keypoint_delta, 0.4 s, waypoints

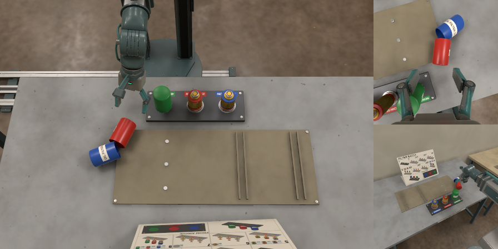R -194 1043 547, -14 92 -37, -96 -4 26, 75. Base. Camera 1167, -2 91 42, 100 2 0

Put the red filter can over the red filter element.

R481530490482484467490492493 B500500500
